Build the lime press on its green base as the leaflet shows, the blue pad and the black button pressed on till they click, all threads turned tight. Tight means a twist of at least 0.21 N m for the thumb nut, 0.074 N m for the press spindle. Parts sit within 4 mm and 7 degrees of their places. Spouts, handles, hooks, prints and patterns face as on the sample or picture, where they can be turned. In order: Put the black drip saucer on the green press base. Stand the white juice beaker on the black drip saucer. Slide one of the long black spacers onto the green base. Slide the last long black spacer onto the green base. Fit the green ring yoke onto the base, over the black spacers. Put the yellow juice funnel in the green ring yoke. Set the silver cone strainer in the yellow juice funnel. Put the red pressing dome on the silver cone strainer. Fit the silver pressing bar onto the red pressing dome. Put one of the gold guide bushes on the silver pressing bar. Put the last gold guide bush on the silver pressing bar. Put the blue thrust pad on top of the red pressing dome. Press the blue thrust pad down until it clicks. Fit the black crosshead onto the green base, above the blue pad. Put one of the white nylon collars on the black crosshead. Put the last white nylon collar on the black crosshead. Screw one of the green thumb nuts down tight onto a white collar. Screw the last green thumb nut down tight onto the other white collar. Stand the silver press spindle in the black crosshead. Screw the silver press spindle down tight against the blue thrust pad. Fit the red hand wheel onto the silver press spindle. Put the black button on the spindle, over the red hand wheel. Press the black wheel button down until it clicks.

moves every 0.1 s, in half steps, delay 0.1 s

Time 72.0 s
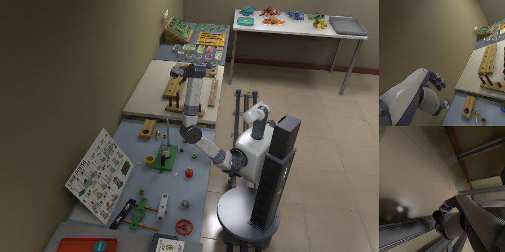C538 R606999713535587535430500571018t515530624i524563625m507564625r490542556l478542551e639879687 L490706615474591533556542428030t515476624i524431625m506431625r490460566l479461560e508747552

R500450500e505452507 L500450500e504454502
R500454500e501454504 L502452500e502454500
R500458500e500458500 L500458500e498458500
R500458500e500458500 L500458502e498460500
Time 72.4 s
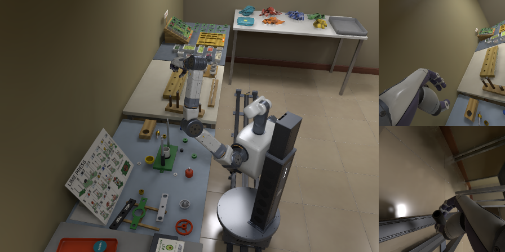C538 R606987713535587536430499571018t515530624i524563625m507564625r490543555l478542551e640869689 L490694615474591533556542428030t515476624i524431625m506431625r490460566l479461560e509736553

R500458500e500458500 L500458502e498458500
R500456500e500456500 L500456500e500458498
R500456498e500456500 L500456500e500456498
R500458500e500458500 L500458500e498460498
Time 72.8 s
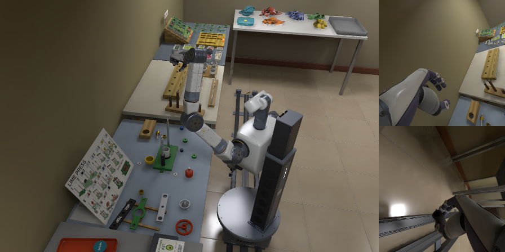C538 R606977713535587535430500571018t515530624i524563625m507564625r490543555l478542551e640860689 L490685615474591533556542428030t515476624i524431625m506431625r490460566l479461560e509727553

R500460500e498460498 L500460500e496462500
R500458500e500456500 L500458500e498458500
R500458498e500458500 L500458500e498458498
R500458500e500458500 L500458500e498460498
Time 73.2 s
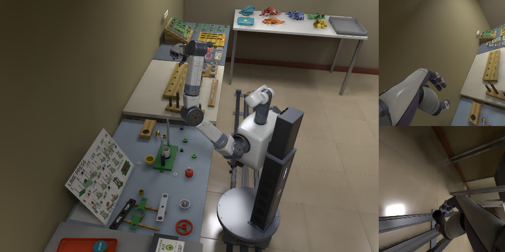C538 R606969713535587535430500571018t515530624i524563625m507564625r490543555l478542551e640851689 L490676615474591533556542428030t515476624i524431625m506431625r490460566l479461560e509718553

R500456500e502456502 L500456500e500458500
R500456500e500456502 L500456500e500458500
R500458500e500458500 L500458500e498458500
R500460500e498458498 L500460500e496460498
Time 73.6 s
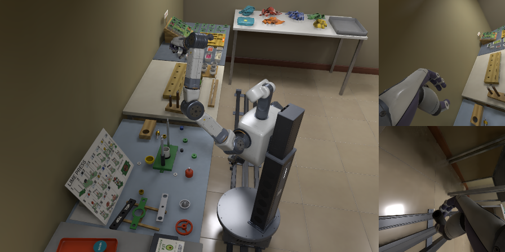C538 R606959713535587535430499571018t515530624i524563625m507564625r490543555l478542551e640842689 L490666615474591533556542428030t515476624i524431625m506431625r490460566l479461560e509709553

R500456500e500456500 L500456500e500458500
R500456500e500456500 L500456500e498456500
R500456500e502456500 L502454500e500456500
R500458500e500456500 L500456500e498458498
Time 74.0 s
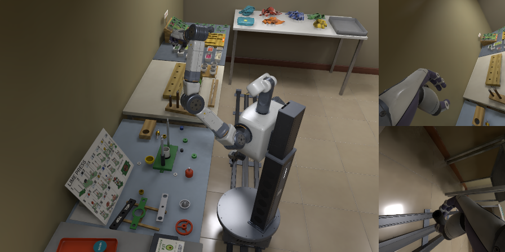C538 R606950713535586536430499571018t515530624i524563625m507564625r490543555l478542551e640833689 L490657615474591533556542428030t515476624i524431625m506431625r490460566l479461560e509700553

R500456500e500456502 L500456500e500456498
R500458500e500458500 L498460500e498460498
R500456500e502458500 L500458500e498460500
R500456500e500456500 L500456500e498458500
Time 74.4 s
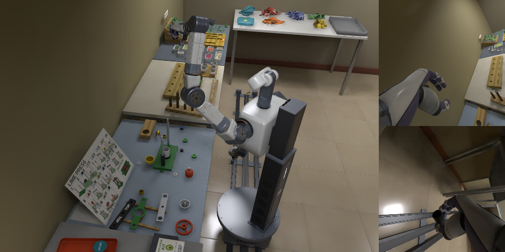C538 R606941713535587535430499571018t515530624i524563625m507564625r490543555l478542551e640824689 L490648615474591533556542428030t515476624i524431625m506431625r490460566l479461560e509691552

R500456500e498456500 L500456500e498456500
R500454500e500454502 L500454500e500456500
R500458500e500456500 L500456500e498458500
R500456500e500456500 L500456500e500458498
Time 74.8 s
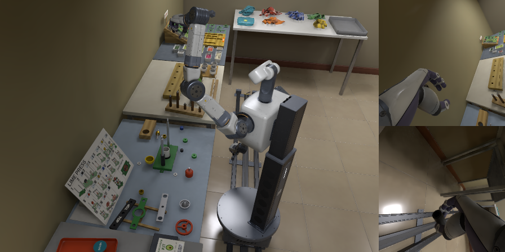C538 R606933713535586536430499571018t515530624i524563625m507564625r490543555l478542551e640814689 L490640615474591533556542428030t515476624i524431625m506431625r490460566l479461560e509682553

R500458500e500458500 L500458500e498458498
R500458500e500458500 L500458498e498460498
R500458500e500458500 L500456500e498458500
R500458500e500458500 L500456500e498458500
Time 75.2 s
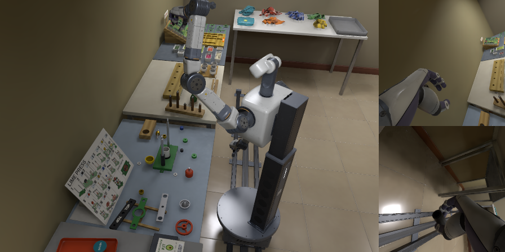C538 R606923713535586536430499571018t515530624i524563625m507564625r490543555l478542551e640805689 L490630615474591533556542428030t515476624i524431625m506431625r490460566l479461560e509673552

R500456500e500456500 L500456500e500458500
R500458500t503526490m498485494e498458498 L500460500e496460498
R500464500e495460493 L500464500e493464495
R500470500e493466489 L500470500e491468493
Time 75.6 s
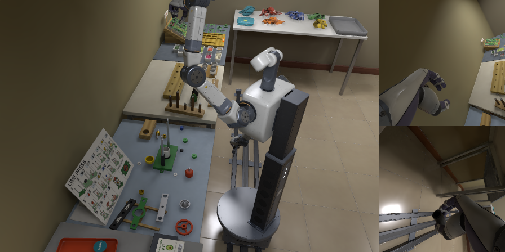C538 R606914713535587535430499571018t516530624i524563625m507564625r490543555l478542551e640796688 L490621615474591533556542428030t515476624i524431625m506431625r490460566l479461560e509664552

R500478500e497476494 L500478500e495478495
R500484500e500484500 L498486500e498486498
Re502492502 L500490500e500492500
hold
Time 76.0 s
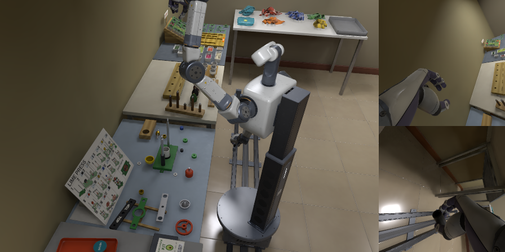C538 R606909713535587535430500571018t516530624i524563625m505564625r490543555l478542551e639791687 L490616615474591533556542428030t515476624i524431625m506431625r490460566l479461560e508658552

R500498500
hold
hold
hold
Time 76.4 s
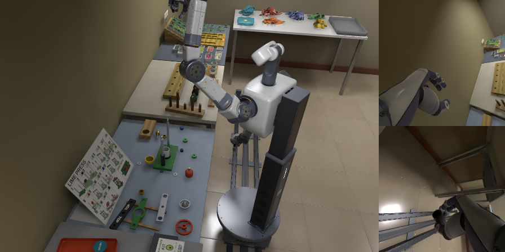C538 R606909713535586535430500571018t516530624i524563625m505564625r490543555l478542551e639791687 L490616615474591533556542428030t515476624i524431625m506431625r490460566l479461560e508658552

Rt501526490m500487494
R502500498500502500500
R506500497498504500500 L500500500
R511502493498508502500
R515504492498512502500
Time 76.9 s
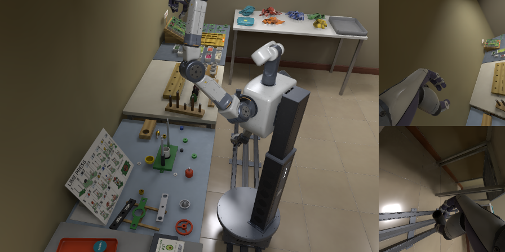C538 R607909713536587534431500573018t516530624i524563625m505564625r490543555l478542551e639791687 L490616615474591533556542428030t515476624i524431625m506431625r490460566l479461560e508658552

R522504489498514504500e517506492
R526504487497518506500e525506491
R528504485495520505500e527506491
R528504483495522505500e527506491
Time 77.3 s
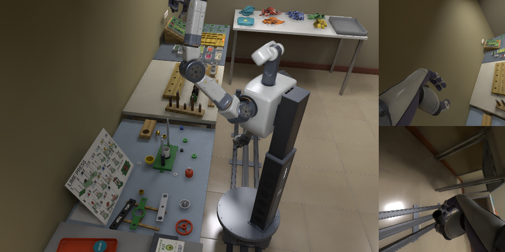C538 R611910710537589528440499580018t516530624i524563625m505564625r490543555l478542551e642791685 L490616615474591533556542428030t515476624i524431625m506431625r490460566l479461560e508658552

R531504482495524507500e530506490
R533502478495528509500e534506486
R533500480497528512500e538504487
R531498480497528512500e540504487
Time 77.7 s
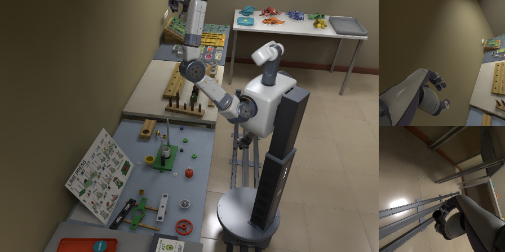C538 R617910706536591519454500589018t516530624i524563625m505564625r490543555l478542551e649793683 L490616615474591533556542428030t515476624i524431625m506431625r490460566l479461560e508658552

R529494481496530514500e544502485
R524490485496532516500e548500484
R522486489496532518500t500526490i497487496e551498482
R515480494496530520500e553494482
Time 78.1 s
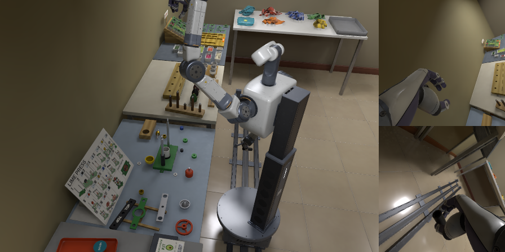C538 R623909701529595508477499597018t516530624i524563625m505564625r490543555l478542551e658793680 L490616615474591533556542428030t515476624i524431625m506431625r490460566l479461560e508658552

R512474501497528522500e555492483
R507468509499526524500e557490481
R504462519501524524500e557488481
R499456526501520526500e557486479
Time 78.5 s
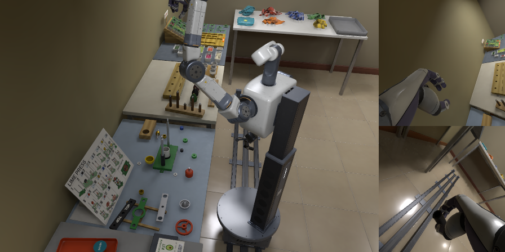C538 R625904702516599502495499600018t514530624i523563625m505564625r490543555l478542551e669792676 L490616615474591533556542428030t515476624i524431625m506431625r490460566l479461560e508658552

R496452534503516527500e555486477
R493448541503512527500e552486474
R492446545503508523500e546488469
R492444547503506523500e541490465
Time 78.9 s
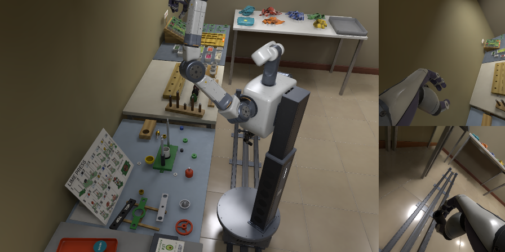C538 R623893710495600503509498600018t514530624i523563625m505564625r490543555l478542551e681789671 L490616615474591533556542428030t515476624i524431625m506431625r490460566l479461560e508658552

R492442547503504523500e537492460
R492436551503500523500e531494460
R491430557503498523500e527496459
R492420564505496523500e523496461
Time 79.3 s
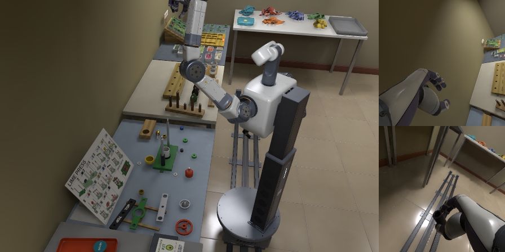C538 R621882719482598504511498599018t514530624i523563625m505564625r490543555l478542551e688787664 L490616615474591533556542428030t515476624i524431625m506431625r490460566l479461560e508658552

R491408569505494525500e520494468
R491398573503492527500e518490482
R491394571503490527500e520486500
R492396564503488523500e522478515
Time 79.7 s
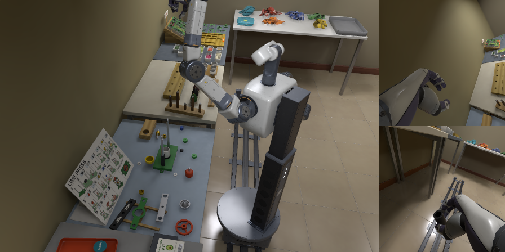C538 R618860735462592505507497600018t514530624i523563625m505564625r490543555l478542551e693785658 L490616615474591533556542428030t515476624i524431625m506431625r490460566l479461560e508658552

R493398558503488521500e523472527
R493400554501488520500m501485493e526464537
R492400549500488518500e527458544
R491400543500486518500e527454546
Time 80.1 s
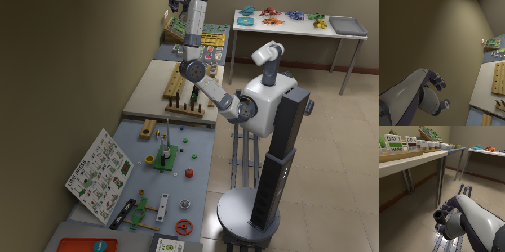C538 R616841746450586504500496600018t514530624i523563625m506564625r490543555l478542551e698780663 L490616615474591533556542428030t515476624i524431625m506431625r490460566l479461560e508658552

R491404537498486516500e525452543
R494408533498488516500e521454539
R492410529498488514500e516460532
R493412523498488514500t503525491i499488496m498486494e511468526
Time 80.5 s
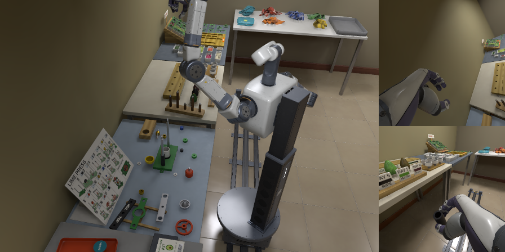C538 R614818755439579497489495599018t513530624i523562625m508564625r490543555l478542551e703770672 L490616615474591533556542428030t515476624i524431625m506431625r490460566l479461560e508658552

R491408521499488512500e505476521
R492406519497488512500e501482520
R490396517496486514500e497486522
R488386513496484516500e497484526
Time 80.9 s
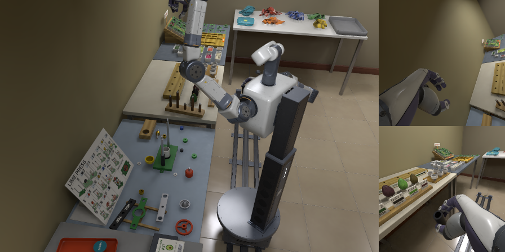C538 R612798759433573490481496598018t514530624i524562625m507564625r490543555l478542551e705764677 L490616615474591533556542428030t515476624i524431625m506431625r490460566l479461560e508658552

R487380508496482514500t504526490m499485493e498476530
R486380502496482514500e500468532
R486384496496482514500e502460532
R487394490497484512500e504458529
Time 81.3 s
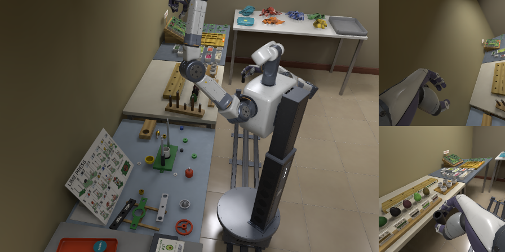C538 R609773759428566480469495595018t514530624i524562625m507564625r490543555l478542551e704759683 L490616615474591533556542428030t515476624i524431625m506431625r490460566l479461560e508658552

R488402486497486510500e505456527
R488408484497486510500e503458525
R488418482497486508500e501462522
R490430483495488505500e502466518
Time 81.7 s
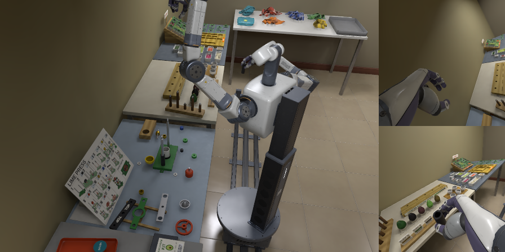C538 R607754757426561472461495592018t515530624i524562625m507564625r490543555l478542551e705750689 L490616615474591533556542428030t515476624i524431625m506431625r490460566l479461560e508658552

R492442483497490506500e500472514
R494452485497492506500e501478510
R494464487498494504500e501482508
R495474491498496502500e499488506
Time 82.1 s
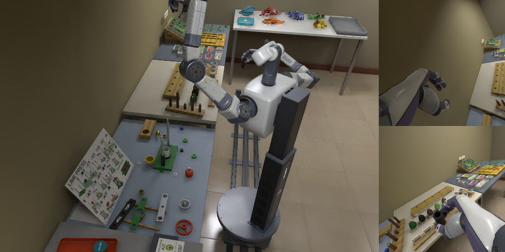C538 R605740752426557464454495588018t515530624i524562625m507564625r490543555l478542551e706744692 L490616615474591533556542428030t515476624i524431625m506431625r490460566l479461560e508658552

R499486496500496502500e500496502
R500494498500498502500
R500500500
hold
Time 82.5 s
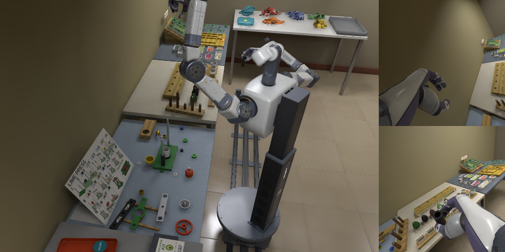C538 R604738751426556462452495588018t515530624i524562625m507564625r490543555l478542551e705743693 L490616615474591533556542428030t515476624i524431625m506431625r490460566l479461560e508658552

Rt504526490
hold
B498502505
B495507514
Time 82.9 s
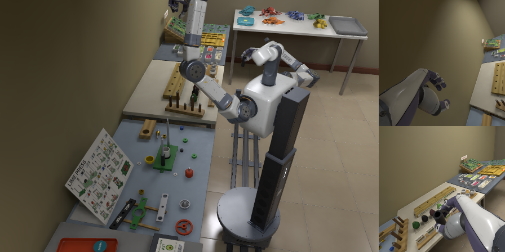C538 R604738751426556462452495588018t515530624i524562625m507564625r490543555l478542551e705743693 L490616615474591533556542428030t515476624i524431625m506431625r490460566l479461560e508658552

B491513526
B488519537
L496500487502500500500 B485526547
B482531556
